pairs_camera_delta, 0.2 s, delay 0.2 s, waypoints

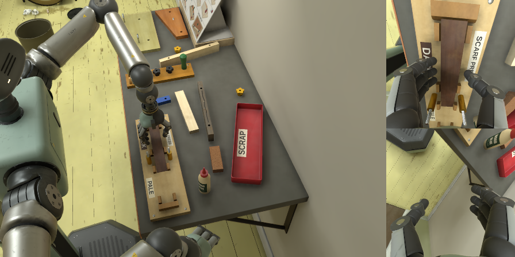R 16 344 982, 17 31 93, 51 -84 19, 85, tips 0 -54 145, 23 48 146, 0 48 146, -23 48 146. L -148 29 1408, 4 65 76, 98 -19 10, 54, tips 0 36 145, 23 -35 147, 0 -35 147, -23 -35 147. Base. Camera 1132, -5 -65 -76

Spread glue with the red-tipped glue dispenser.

R: position x=+3 y=-53 z=+85 rotation rx=+29.3 ry=+5.4 rz=+27.4 grip=-14 thumb thumb_x=+0 thumb_y=+5 thumb_z=+0 index index_x=+0 index_y=-3 index_z=+0 middle middle_x=+0 middle_y=-3 middle_z=+0 ring ring_x=+0 ring_y=-3 ring_z=+0 | L: position x=+26 y=-77 z=-36 rotation rx=+0.2 ry=+0.1 rz=-0.1 grip=+2 thumb thumb_x=+0 thumb_y=+1 thumb_z=+0 index index_x=+0 index_y=-1 index_z=+0 middle middle_x=+0 middle_y=-1 middle_z=+0 ring ring_x=+0 ring_y=-1 ring_z=+0 | base forward=+0 left=+0 turn_left=+0.0
